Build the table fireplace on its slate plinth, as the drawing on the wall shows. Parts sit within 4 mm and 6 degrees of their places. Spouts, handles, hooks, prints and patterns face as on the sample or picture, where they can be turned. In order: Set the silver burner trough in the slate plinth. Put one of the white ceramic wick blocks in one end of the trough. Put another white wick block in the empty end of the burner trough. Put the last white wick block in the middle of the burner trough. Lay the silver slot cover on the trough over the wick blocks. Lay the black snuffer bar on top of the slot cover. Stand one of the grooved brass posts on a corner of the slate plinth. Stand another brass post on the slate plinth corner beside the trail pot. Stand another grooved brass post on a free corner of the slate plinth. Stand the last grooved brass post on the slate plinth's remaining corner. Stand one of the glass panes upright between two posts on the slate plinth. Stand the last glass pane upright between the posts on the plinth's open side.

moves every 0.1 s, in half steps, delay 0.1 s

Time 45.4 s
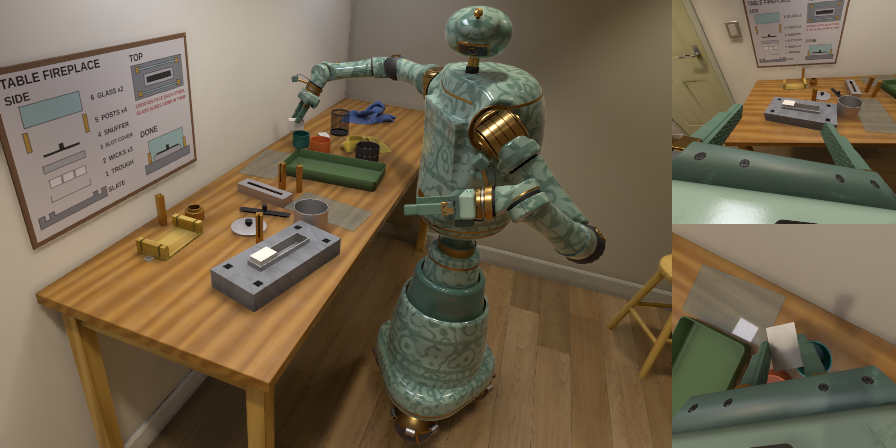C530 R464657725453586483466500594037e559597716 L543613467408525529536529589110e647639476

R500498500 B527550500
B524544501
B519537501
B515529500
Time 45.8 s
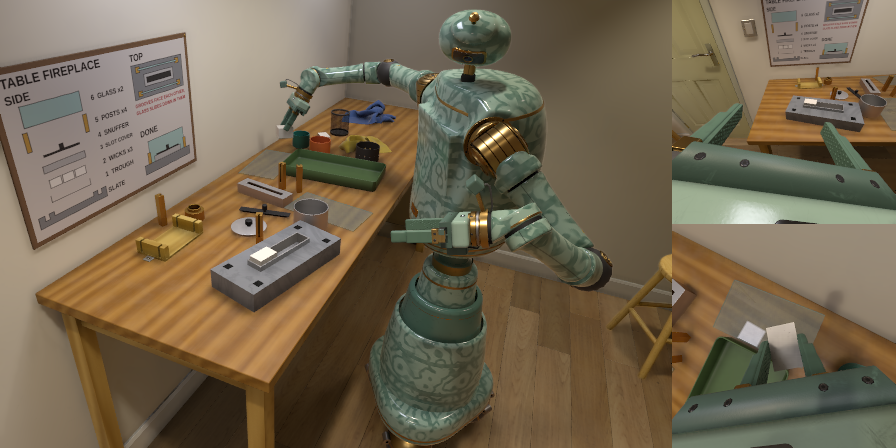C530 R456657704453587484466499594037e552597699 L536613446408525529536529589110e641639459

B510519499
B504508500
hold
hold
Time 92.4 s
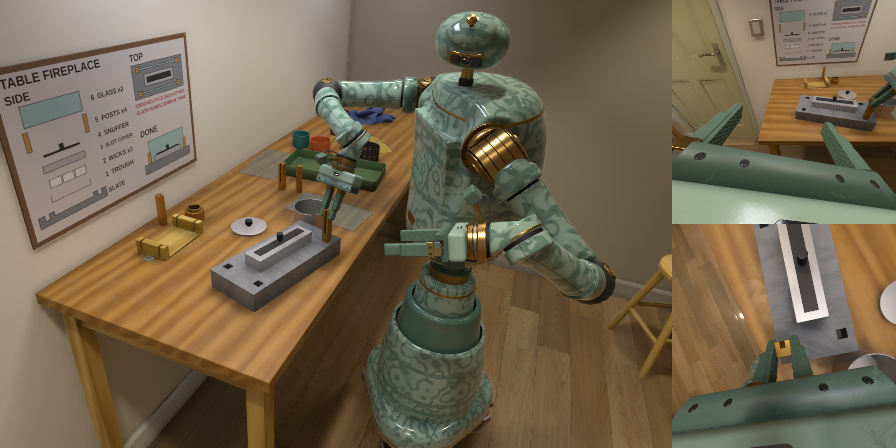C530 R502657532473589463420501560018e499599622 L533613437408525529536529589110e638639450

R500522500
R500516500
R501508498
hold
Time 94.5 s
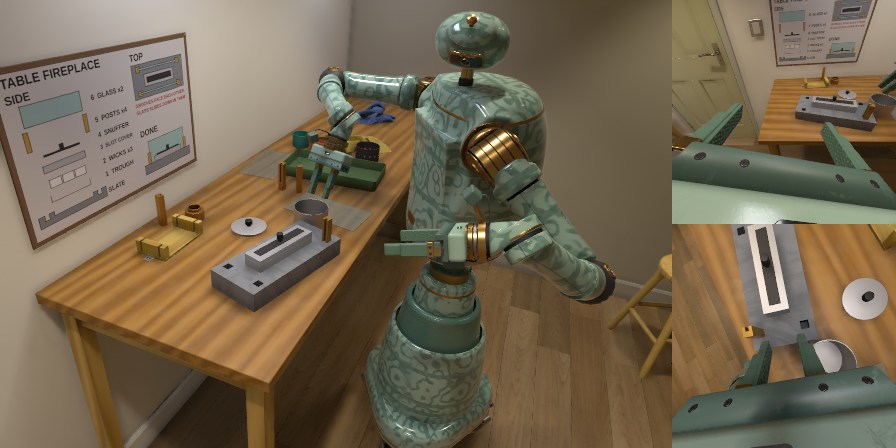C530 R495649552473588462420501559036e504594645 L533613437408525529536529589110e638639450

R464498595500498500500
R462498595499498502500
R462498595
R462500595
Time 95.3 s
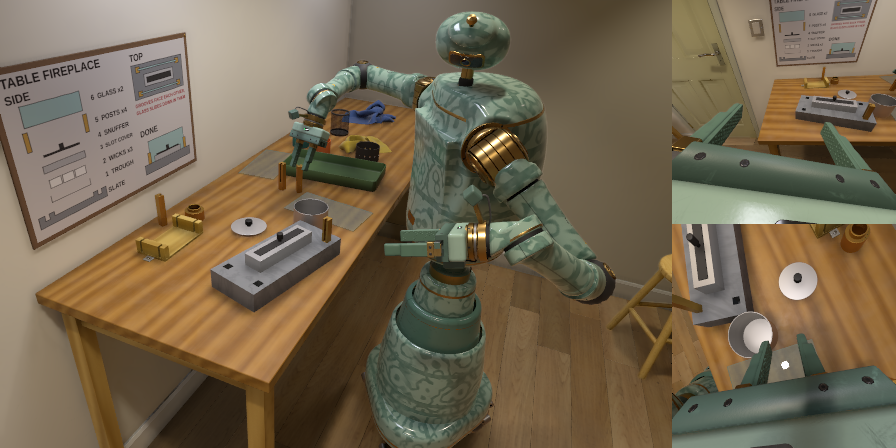C530 R478648594472587460418501558036e529595679 L533613437408525529536529589110e638639450

R463504593
R461506592499498502500
R463508593
R466510590
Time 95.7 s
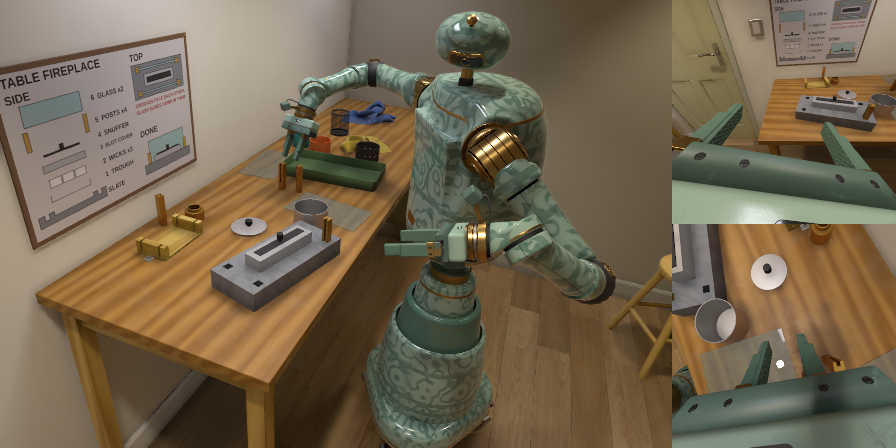C530 R469649618472587459418501557036e541595686 L533613437408525529536529589110e638639450

R468516578
R475524561499498502500
R485528539
R493528519
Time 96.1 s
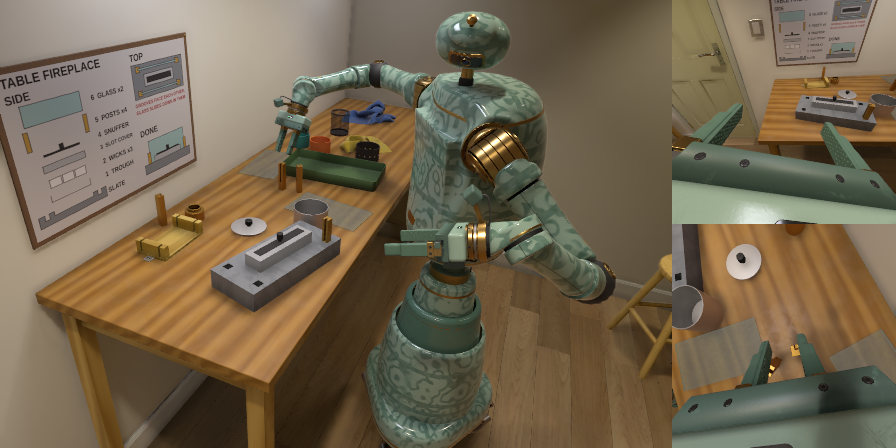C530 R463653632472586458417501556036e543596687 L533613437408525529536529589110e638639450

R499522504
R501510498
hold
hold
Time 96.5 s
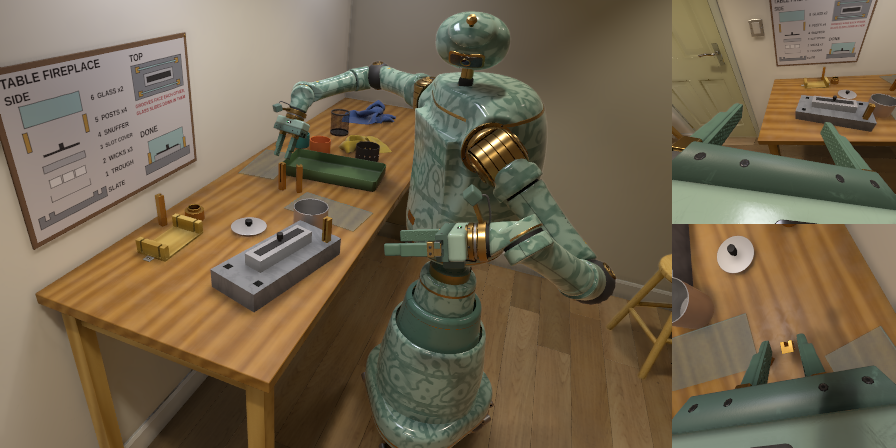C530 R462657635472586458417500556036e542597687 L533613437408525529536529589110e638639450

R500514500502500501494
R498528499
R498536499
R500538500
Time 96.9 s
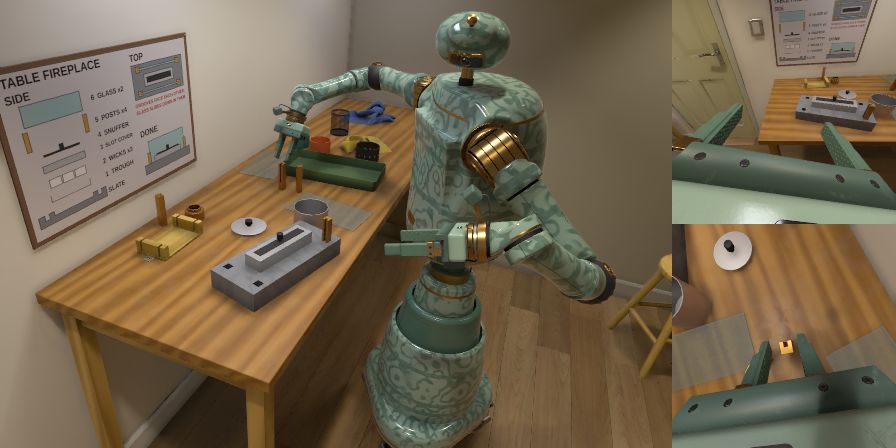C530 R462662634472587459417500556036e541598686 L533613437408525529536529589110e638639450

R502530501
R502522501
R500510500
hold
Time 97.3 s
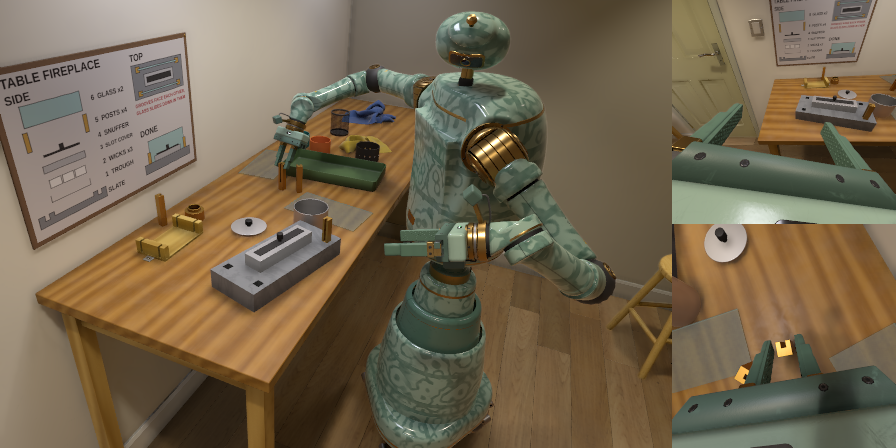C530 R462667635472586459417500556030e541600686 L533613437408525529536529589110e638639450

hold
R502500501500500500480
hold
hold
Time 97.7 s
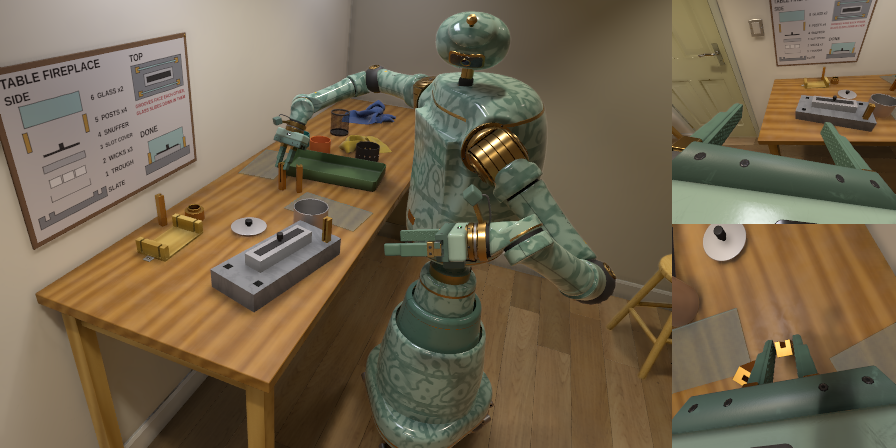C530 R462668635472586459417500556018e541600686 L533613437408525529536529589110e638639450

R500498500
R500490500
R500472500
R502448490
R506426479
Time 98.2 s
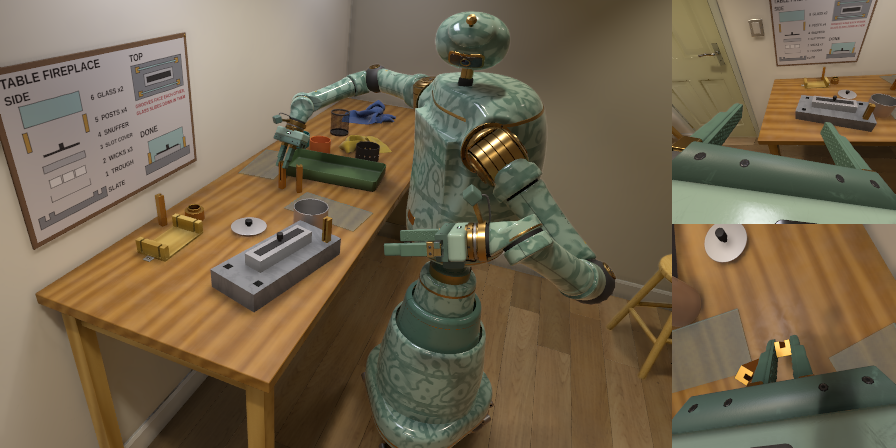C530 R462666635472587459417500556018e541599686 L533613437408525529536529589110e638639450

R511424459500502500500
R517432434e486482492
R520446413500502500500e473482486
R521460405e467486481
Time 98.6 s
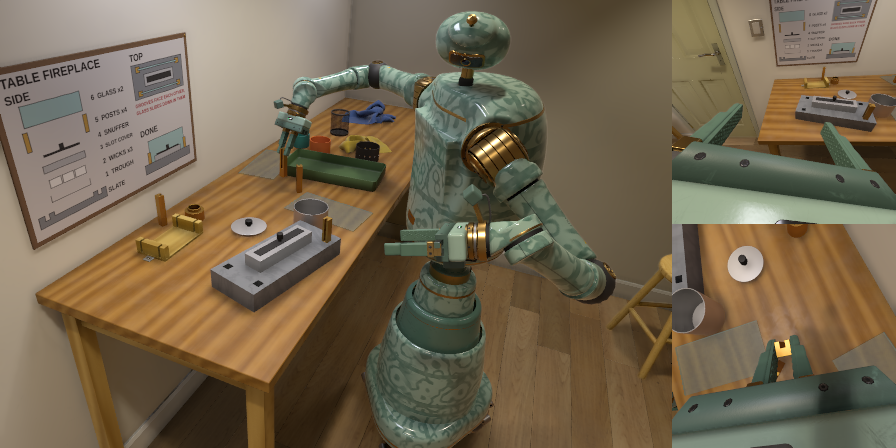C530 R464650625472587459418500557018e541595686 L533613437408525529536529589110e638639450

R525474400e460492476
R526482398e454492470
R526490398498502499500
R524492398
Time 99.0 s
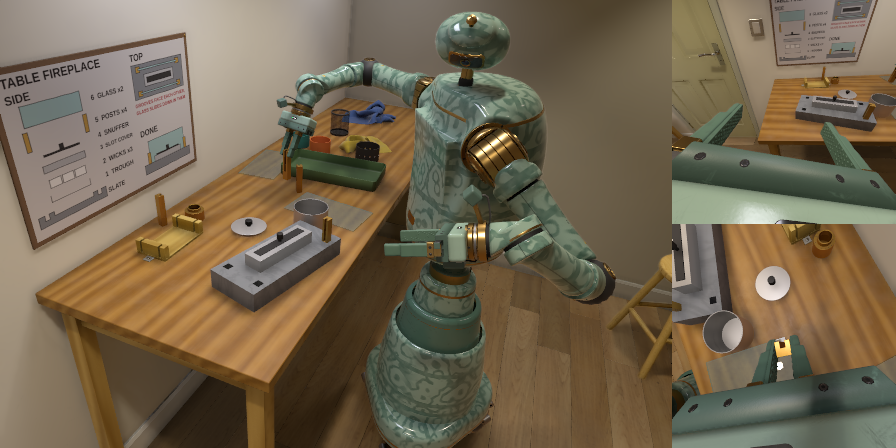C530 R470644601471587460418499557018e529593678 L533613437408525529536529589110e638639450

R526496398
R526498398500502500500
R526502397
R526504398e443496425
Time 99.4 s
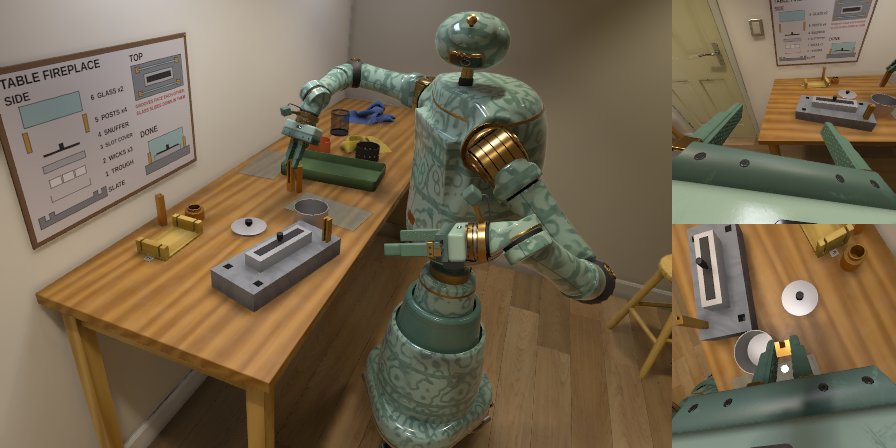C530 R475644578471587460419500559018e515593665 L533613437408525529536529589110e638639450

R525506400e448496423
R523506404499502502500
R521514416
R517522432
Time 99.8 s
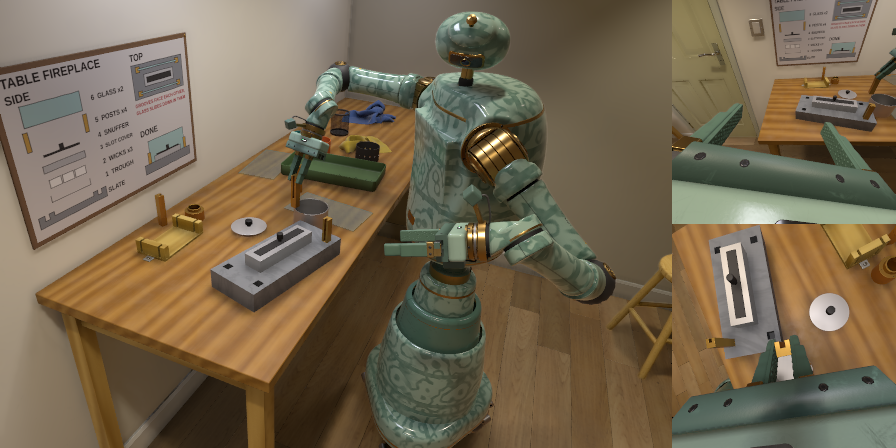C530 R480646556470587461420499560018e505593647 L533613437408525529536529589110e638639450

R512526457
R506530483
R501524498
hold
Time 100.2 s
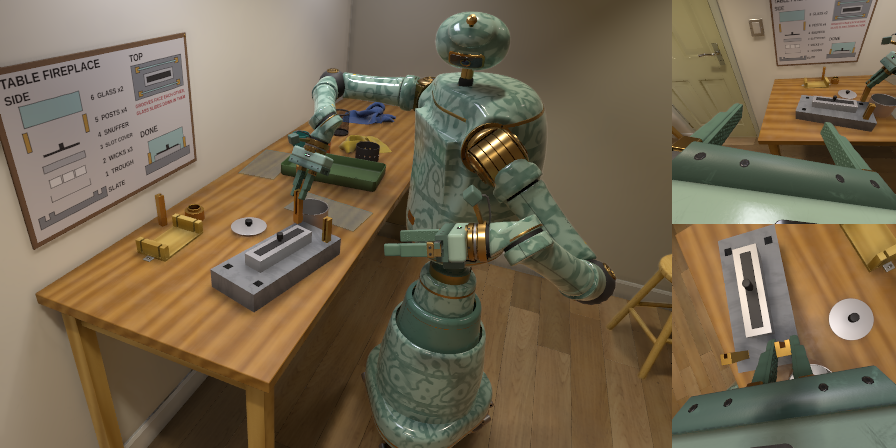C530 R482652548470587461420499560018e502597641 L533613437408525529536529589110e638639450

hold
hold
R502502501498502499500
R502506501496502499500
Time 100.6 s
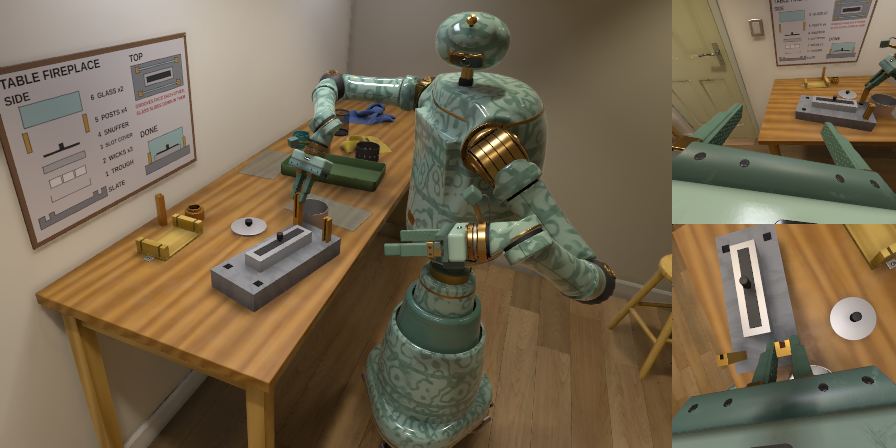C530 R482653548470587460420500560018e503597641 L533613437408525529536529589110e638639450

R502504501
R502502501
R502502501
R502504501
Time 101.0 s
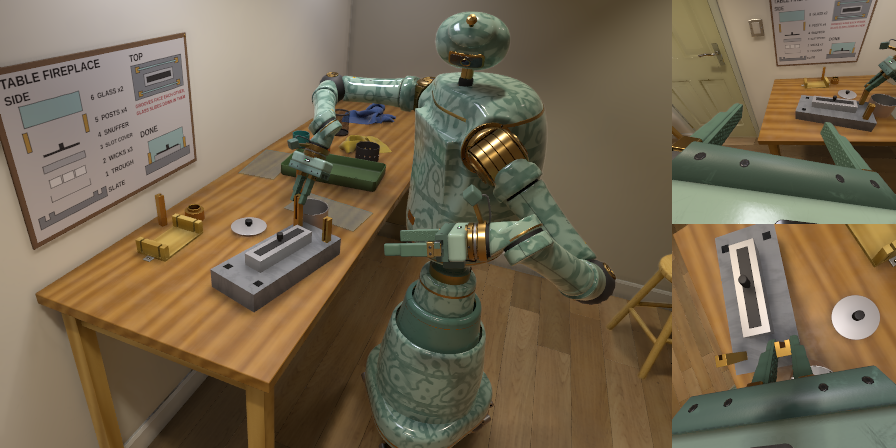C530 R482655548470586459420501560018e503599642 L533613437408525529536529589110e638639450

R499506502
R499508502
R502512501
R502518501
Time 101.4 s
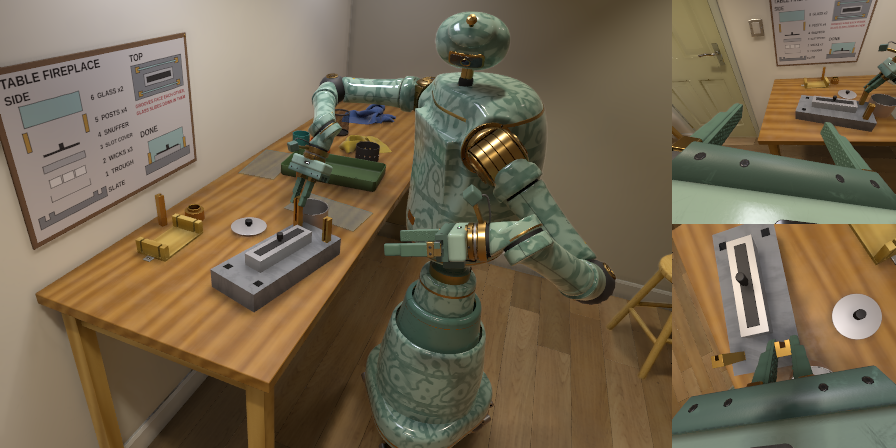C530 R482657548470586460420501561018e503600642 L533613437408525529536529589110e638639450

R502522501
R502522501
R502516501
R500508500
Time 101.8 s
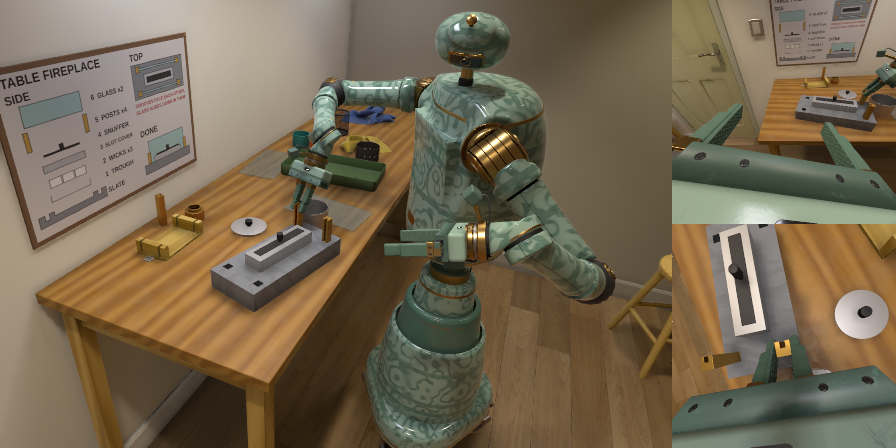C530 R482662548470586460420500560018e503602642 L533613437408525529536529589110e638639450

hold
hold
R502500501498500499524
hold
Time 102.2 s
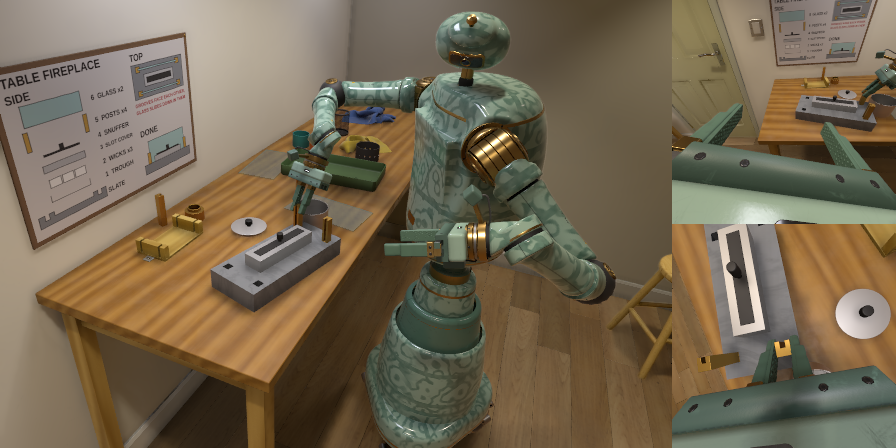C530 R482662548470586459420501560039e503603642 L533613437408525529536529589110e638639450

hold
R500500500
R500498500
R500486500
R500470500
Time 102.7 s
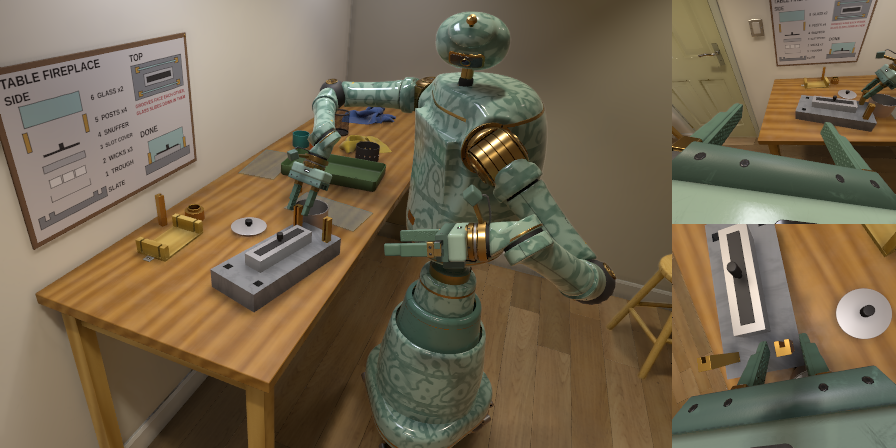C530 R482661548470586459420501560042e503603642 L533613437408525529536529589110e638639450

R502448501
R502432501e497452501
R500432500
R500444500
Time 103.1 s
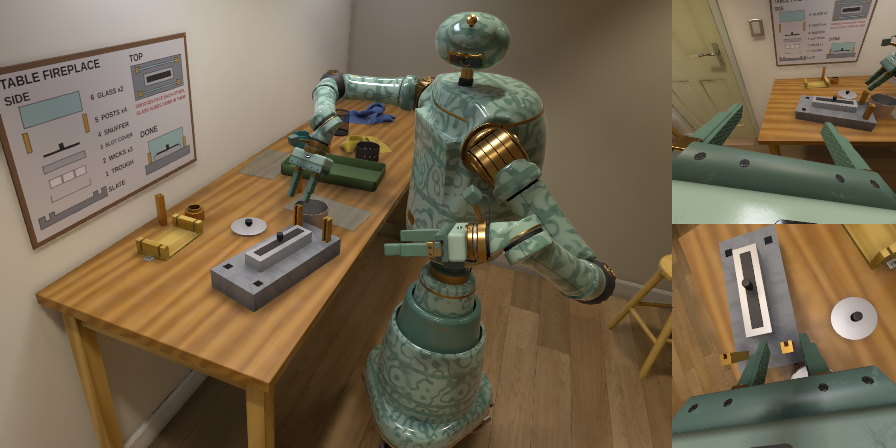C530 R482650548470586459420501560042e503597642 L533613437408525529536529589110e638639450

R500478500
R500512500
R500518500
hold
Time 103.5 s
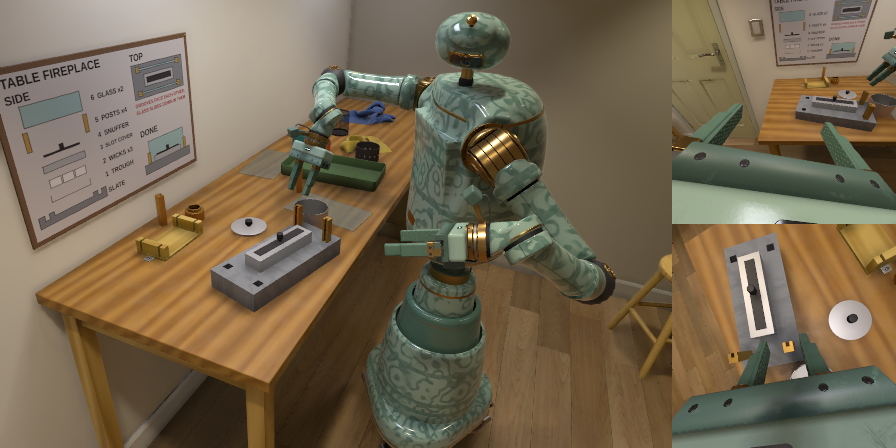C530 R482647548470586459420501560042e503594642 L533613437408525529536529589110e638639450

hold
hold
B501501501
B504505504
B508511507
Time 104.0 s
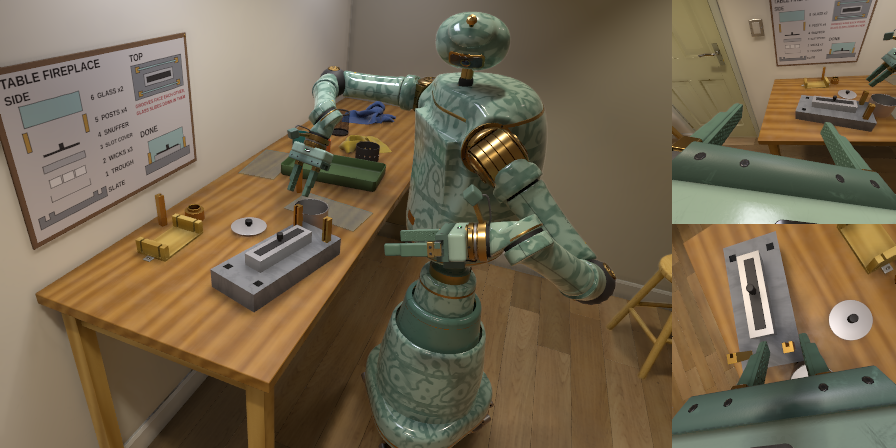C530 R482647547470586459420501560042e502594641 L533613436408525529536529589110e638639449

B513517510
B517523514
B521528518
B523531520
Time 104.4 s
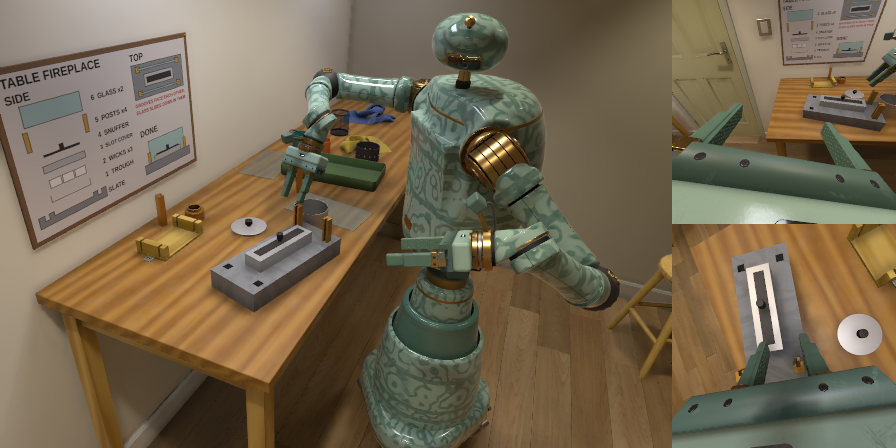C530 R477647534472586458418501557042e493594626 L533613425407525525532529590110e637639440

B526534522
B528538524
B529540525
B529540525
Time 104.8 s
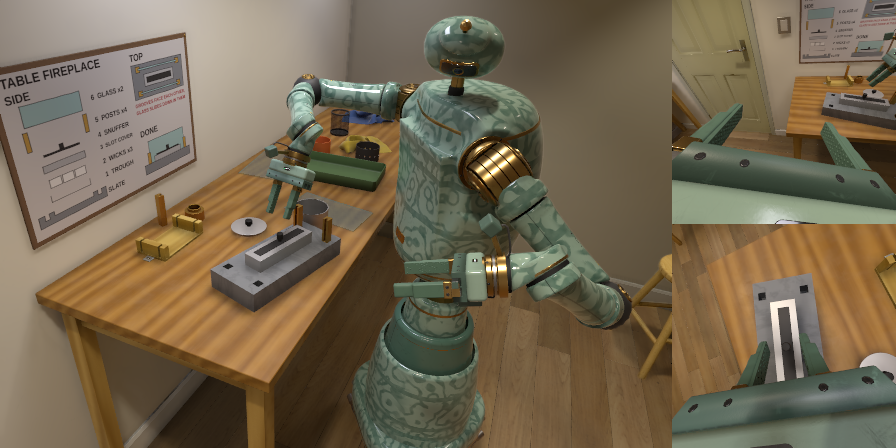C530 R471647511474586456415501552042e482594607 L533613406405525520527529592110e636639429

B529540525
B529540525
B528538524
B526535522
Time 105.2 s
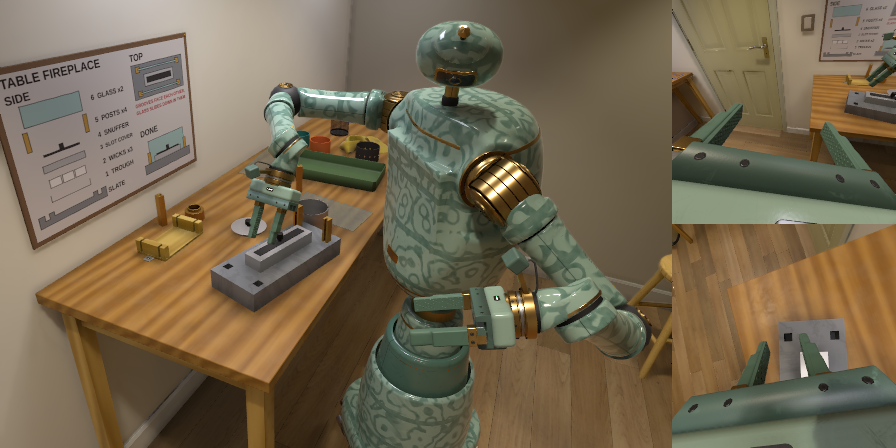C530 R465647481478586454411501545042e469594578 L535613381404525512520529594110e636639412

B523531520
B520527518
B517523515
B514518511
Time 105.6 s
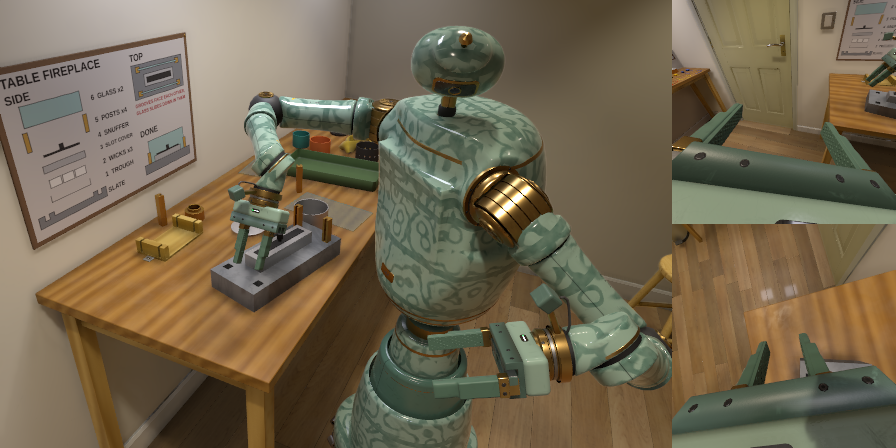C530 R462647455481586453408501539042e459594550 L539613360403525506513529595110e637639397

B509512507
R500498504500500500500 B504506504
hold
hold
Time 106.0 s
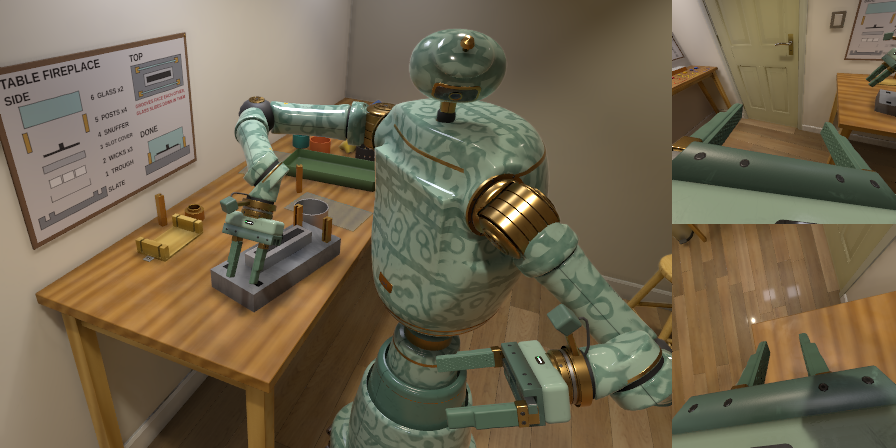C530 R461647447482586453407501537042e457594544 L540613353403525504511529595110e638639394

hold
hold
hold
hold
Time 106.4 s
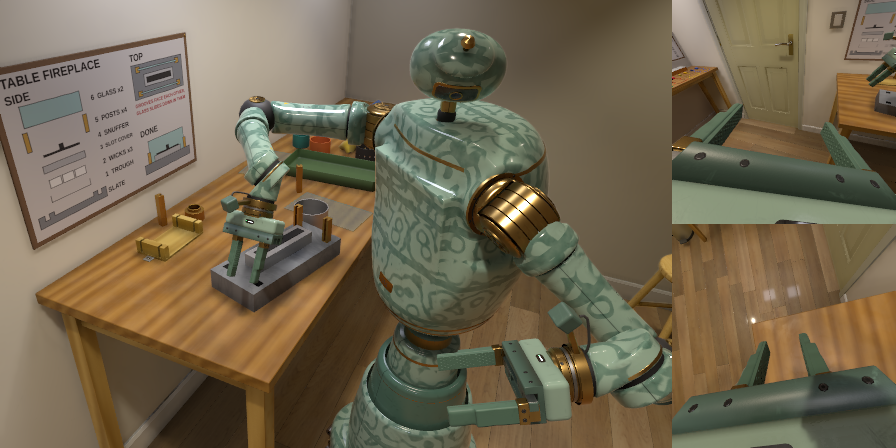C530 R461647448482586453407501537042e457594544 L540613354403525504511529595110e638639394

R487498517500508500500
R473496537500516500500
R459496557500526500500
R448496570499532502500
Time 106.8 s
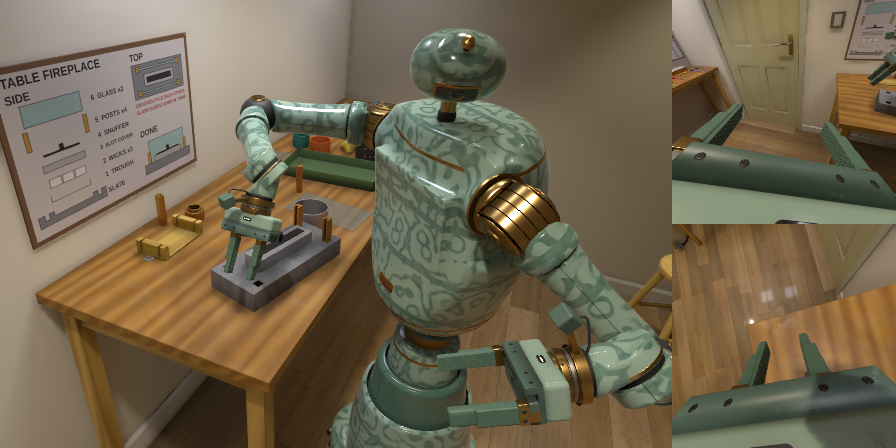C530 R457647453478586454411501545042e458594551 L540613354403525504511529595110e638639394

R443498577499536502500
R441500578500536500500
R440500580500536500500
R439498582499538502500
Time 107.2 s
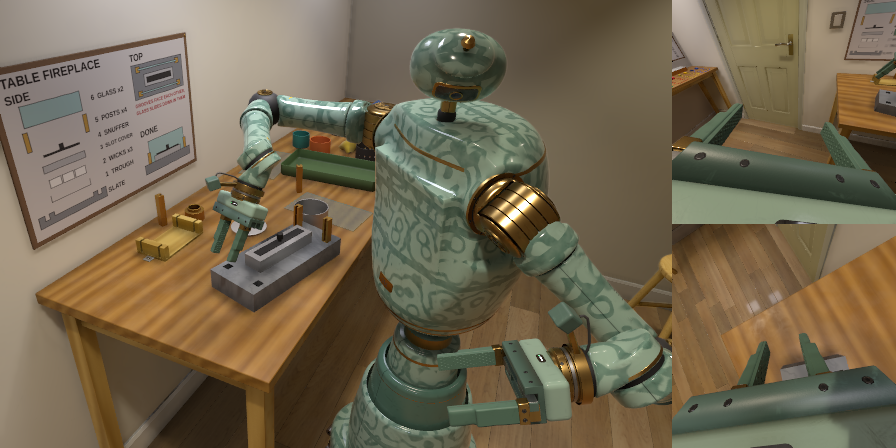C530 R446647468468586460424501565042e460594562 L540613354403525504511529595110e638639394

R439498582501538503500e521492553
R442500581502538501500e520492544
R442500581500538500500e520496542
R441500582499538502500
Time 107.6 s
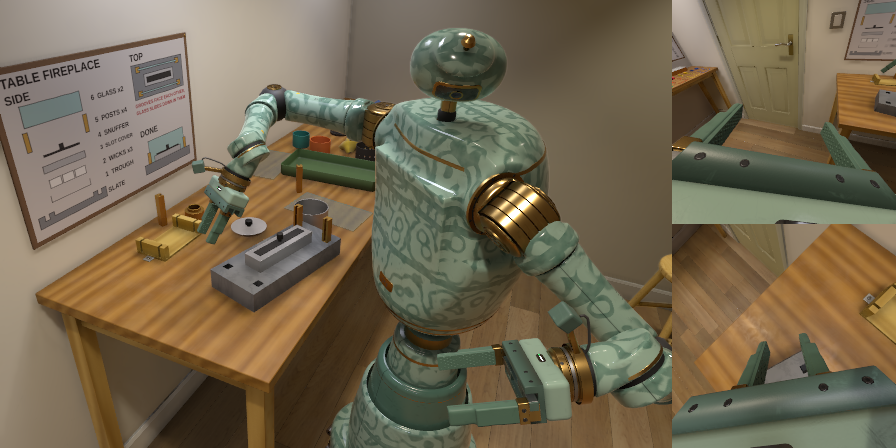C530 R433647486457586471445501584042e465593574 L540613354403525504511529595110e638639394

R441498582501536503500
R441498582502536501500
R444500581502538501500
R444500581501538503500
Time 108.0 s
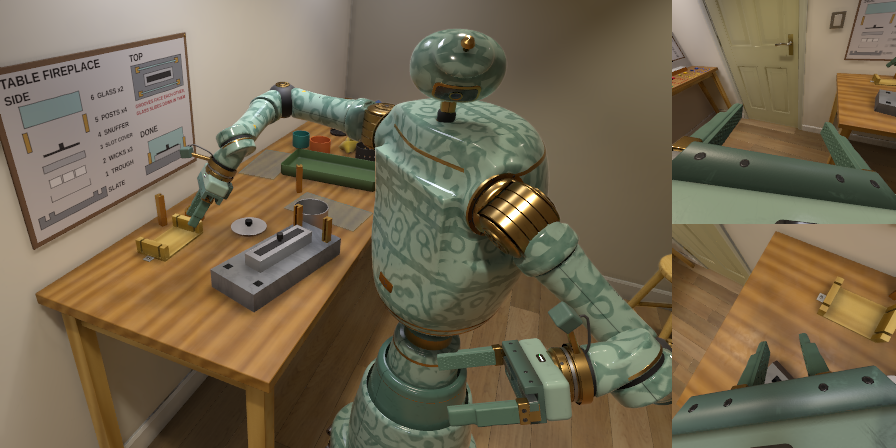C530 R420646504450585484471501596042e469593582 L540613354403525504511529595110e638639394

R443498583501538503500
R445498584500538500500
R445500582500536500500
R444500581501536503500e503494503
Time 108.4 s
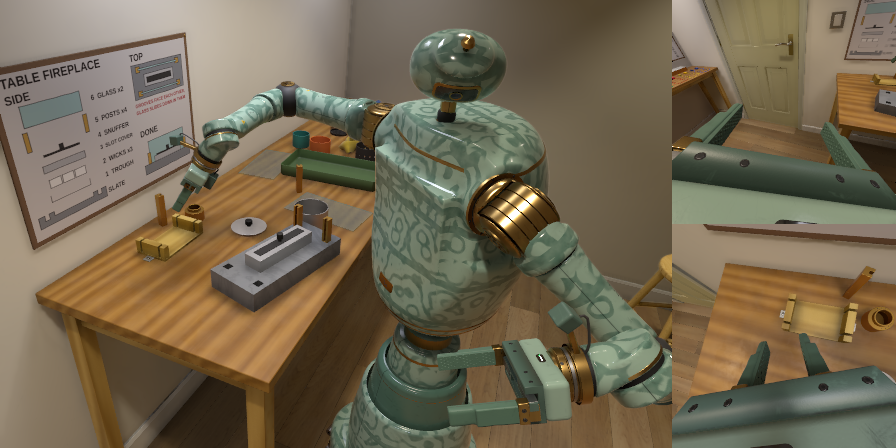C530 R406647525448585501503501600042e473594586 L540613354403525504511529595110e638639394

R444500581501538503500
R445500582501538503500
R447506583502536501500
R445508582502536501500
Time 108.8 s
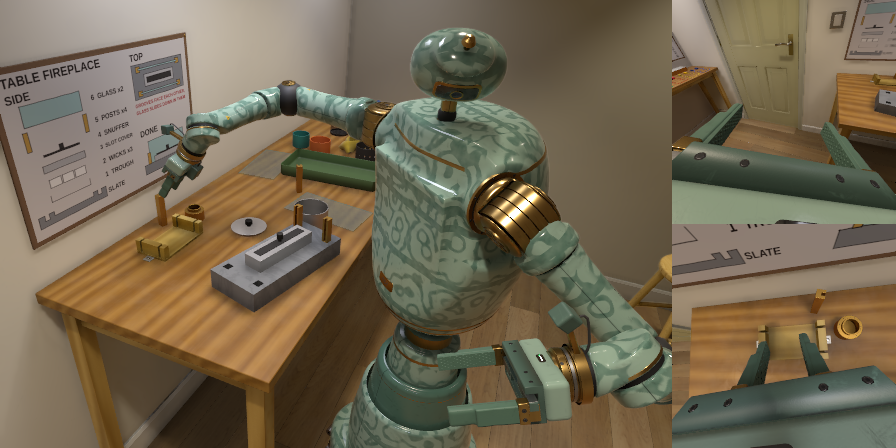C530 R394647544449585516531501595042e472594586 L540613354403525504511529595110e638639394

R446510580502538501500
R451514573501536503500
R460522560501530503500
R470528544502524501500
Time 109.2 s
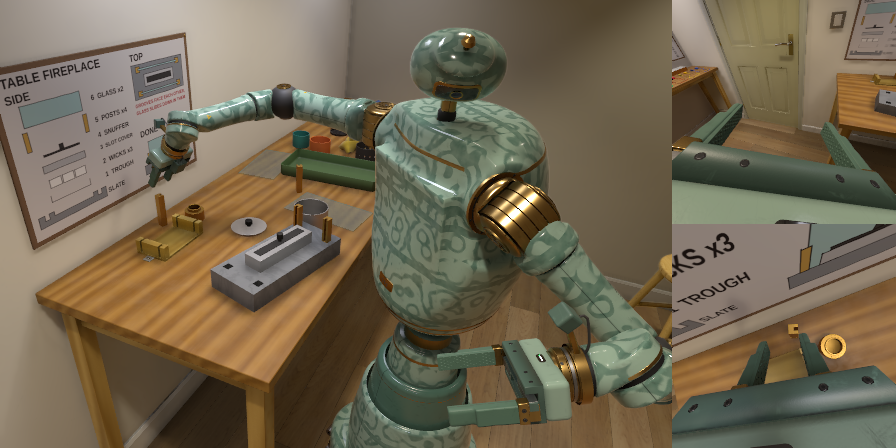C530 R383650561456585530556500583042e469596580 L540613354403525504511529595110e638639394

R484530524502514501500
R495528507
R500518500
hold
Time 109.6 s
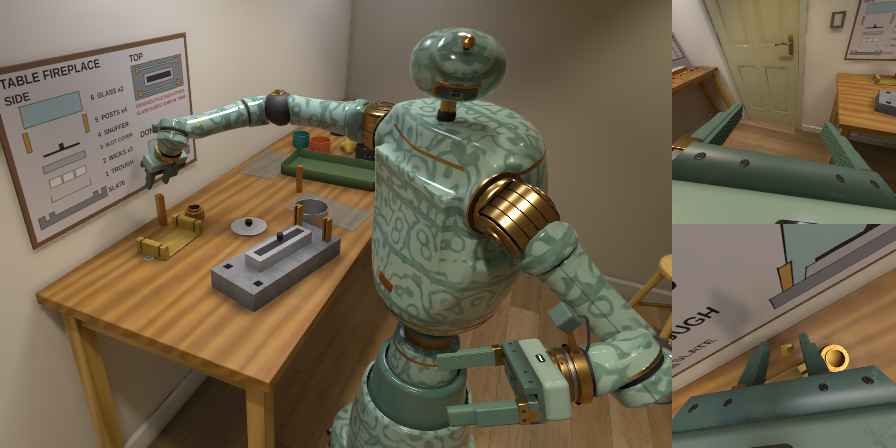C530 R380656566459584534564500577042e467598578 L540613354403525504511529595110e638639394

hold
hold
R501512498
R501528496
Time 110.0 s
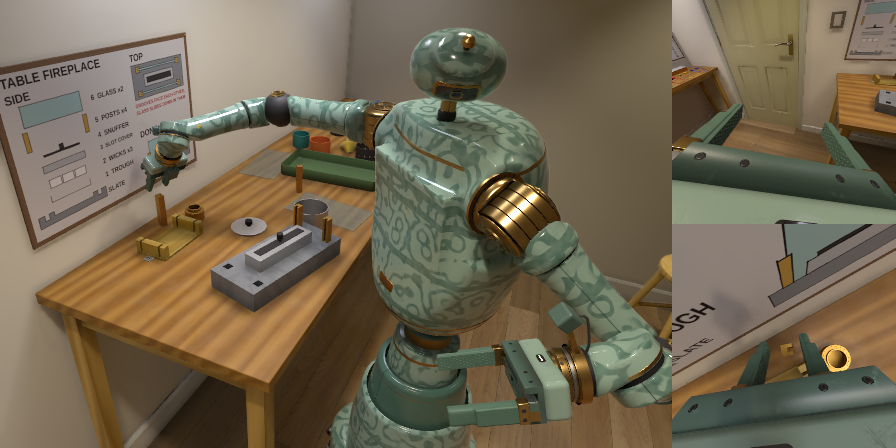C530 R380657566458584534563500577042e467599578 L540613354403525504511529595110e638639394

R501538496
R501540498
R501532498
R502522501
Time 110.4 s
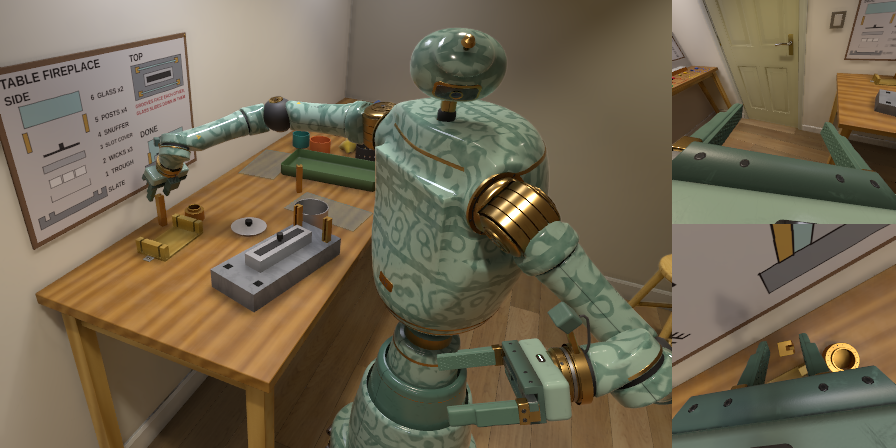C530 R380666565458584534563500577042e467602576 L540613354403525504511529595110e638639394

R502510501
hold
R500500500
hold
R500500500500500500468
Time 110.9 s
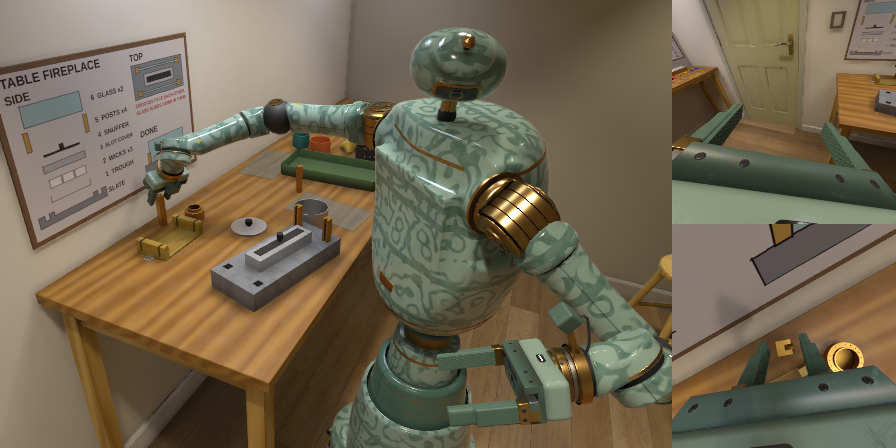C530 R380668565458584534563500577042e466604576 L540613354403525504511529595110e638639394

R500498500
hold
hold
R500496500
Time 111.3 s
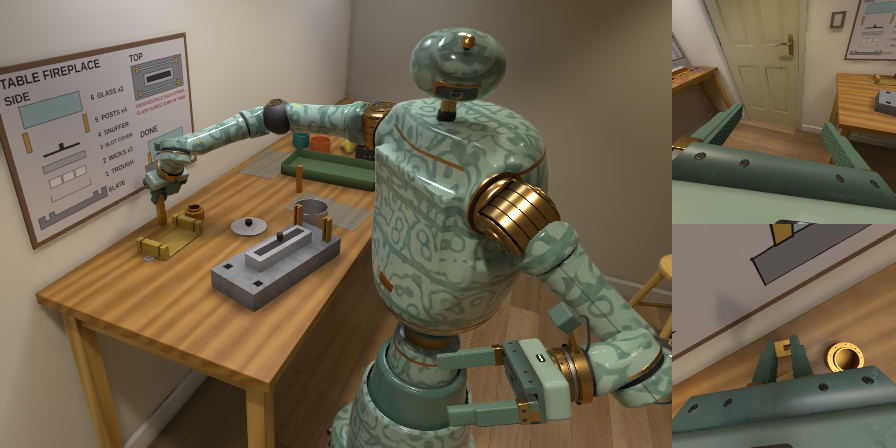C530 R380668565458584534563500577018e466604575 L540613354403525504511529595110e638639394

R500484500
R502468501
R504450501
R504432501
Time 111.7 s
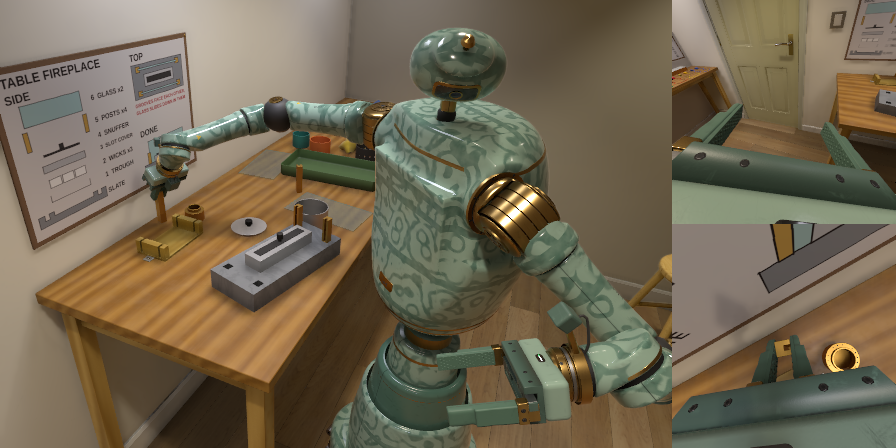C530 R380662565458584534563500578018e467601577 L540613354403525504511529595110e638639394

R508420501
R513416505e511458521
R525428512
R540446517
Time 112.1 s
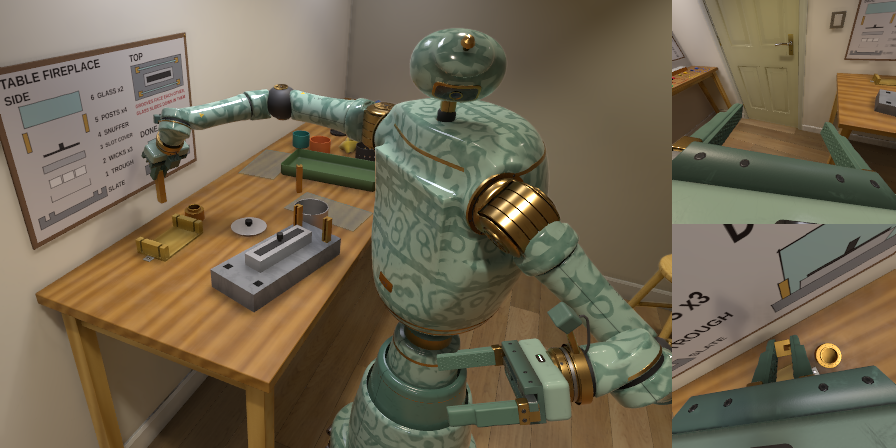C530 R383645566458584534563500578018e470593582 L540613354403525504511529595110e638639394

R546474520
R542500520
R525516512
R509520504
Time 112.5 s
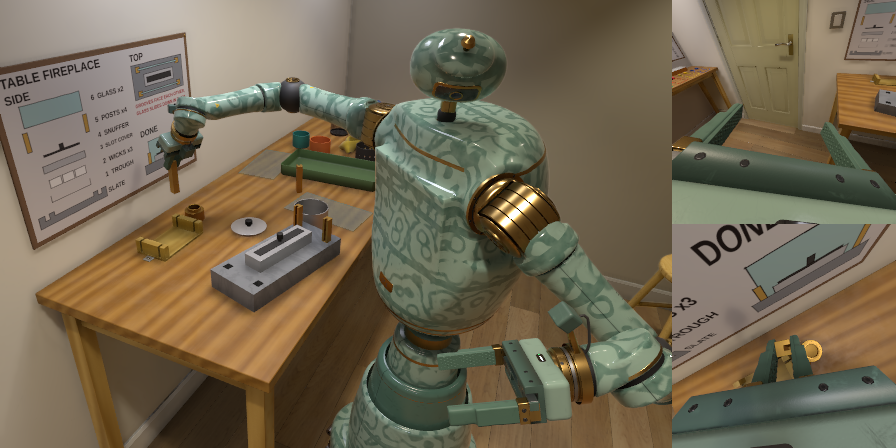C530 R391643570458584534563500578018e475592589 L540613354403525504511529595110e638639394

R502512501
hold
hold
hold
B500501497
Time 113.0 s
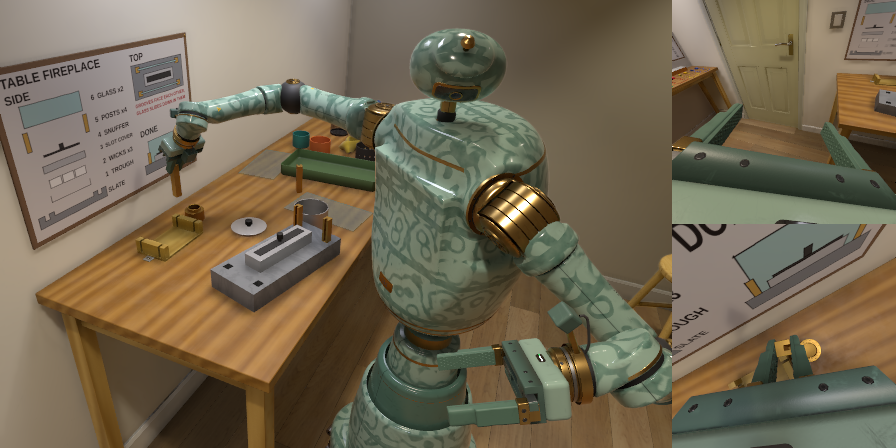C530 R391645570458584534563500578018e475593590 L540613354403525504511529595110e638639394

B499504486
B498509472
B497514458
B496518447
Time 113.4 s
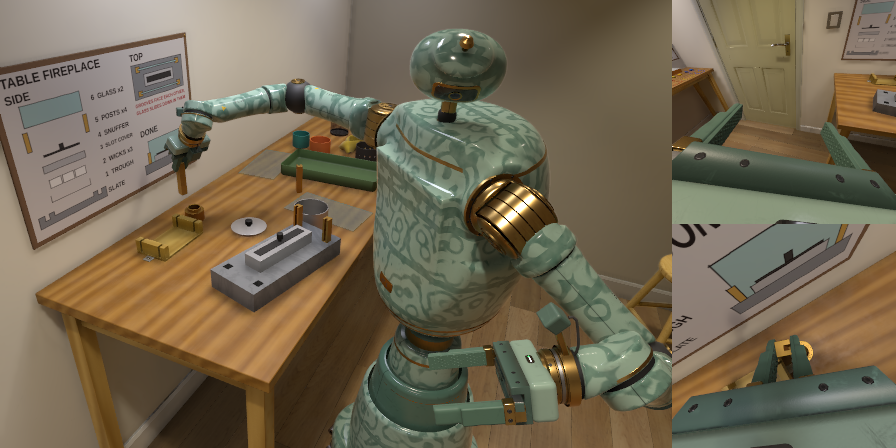C530 R396646576460584536567500575018e481593592 L535613354404525508515529594110e635639389

B495521438
B495522432
B496523429
B496524429
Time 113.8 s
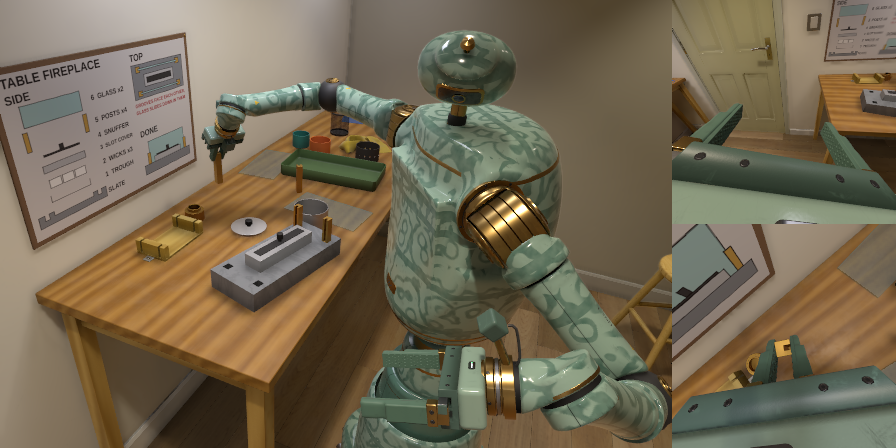C530 R420645600467584543579500561018e506593600 L516613356407525526533529590110e620639372

B496522433
B496520439
B496517449
B497513461
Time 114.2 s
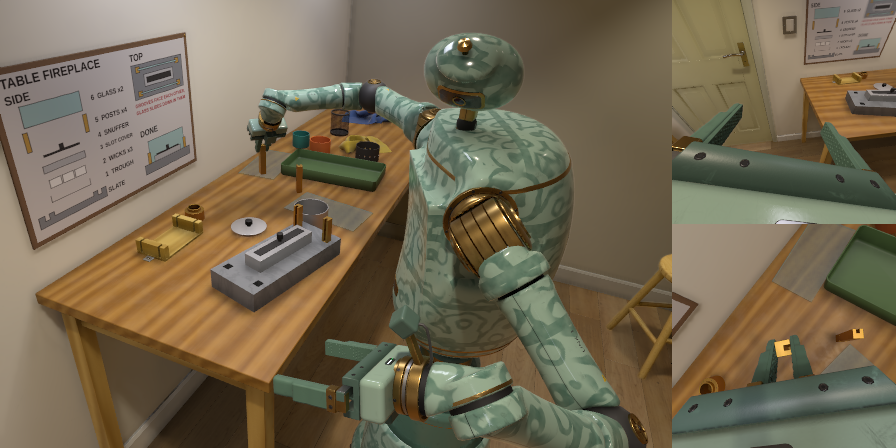C530 R455645622478584549591500542018e541593603 L493613363415525546552529580110e596639354

B498508475
B499503489
hold
hold
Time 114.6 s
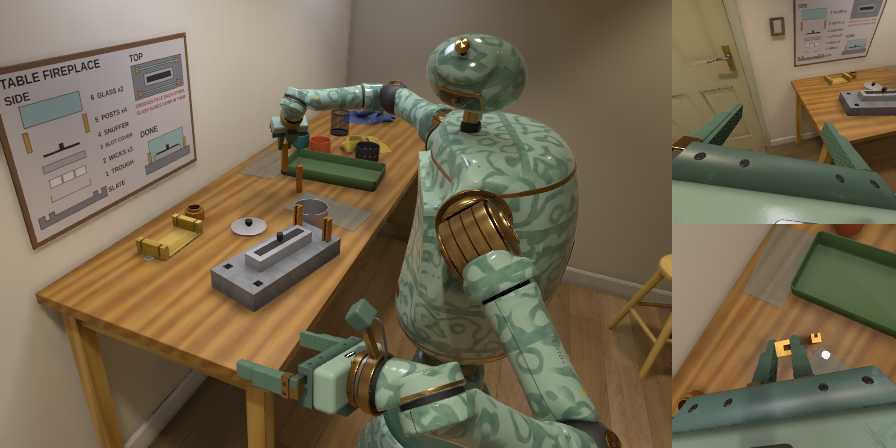C530 R465645627481584550593500536018e548593603 L487613365418525552557529577110e591639352

hold
hold
hold
R500498500
